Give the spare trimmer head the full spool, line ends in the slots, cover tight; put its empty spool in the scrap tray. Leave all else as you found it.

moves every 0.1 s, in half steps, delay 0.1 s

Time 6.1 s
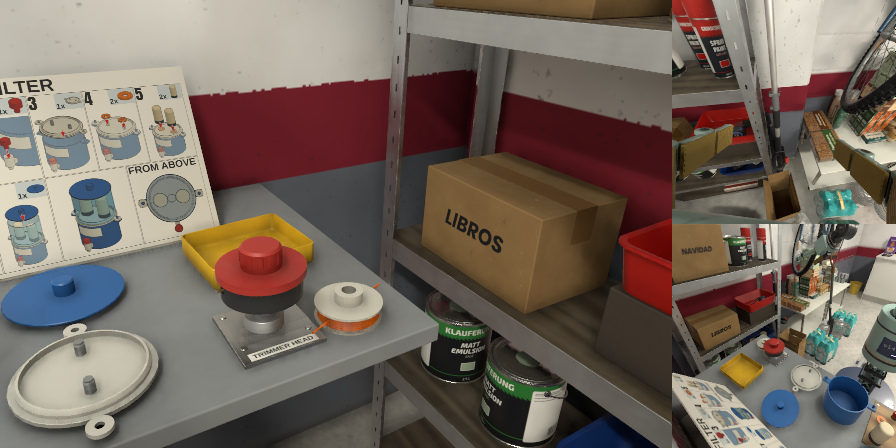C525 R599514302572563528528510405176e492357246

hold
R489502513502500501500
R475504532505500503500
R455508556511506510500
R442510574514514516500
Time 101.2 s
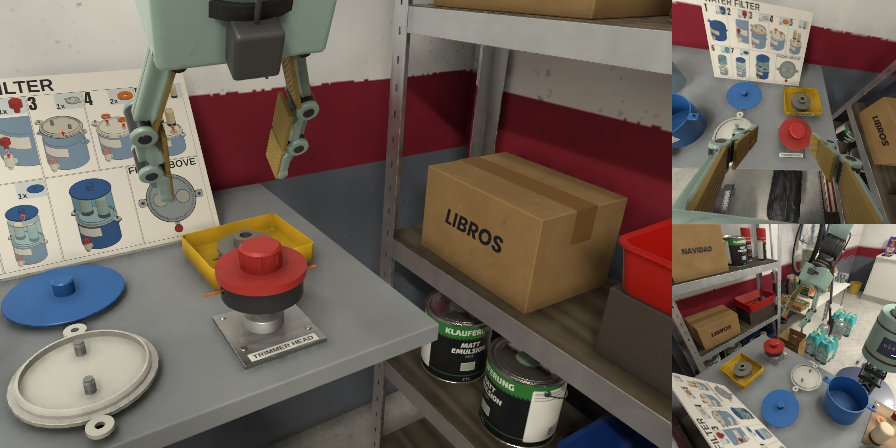C525 R475544374481582554591494542100e474366285

hold
hold
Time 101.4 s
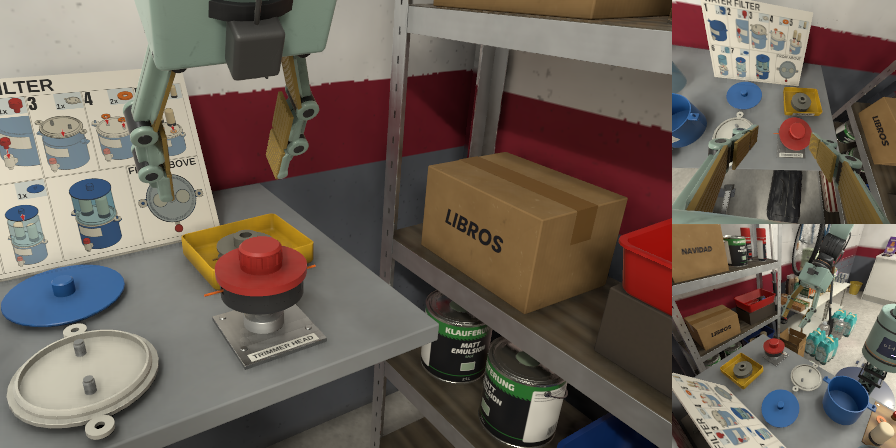C525 R475544374481582554591494542100e474366285

hold
hold
hold
hold
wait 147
done
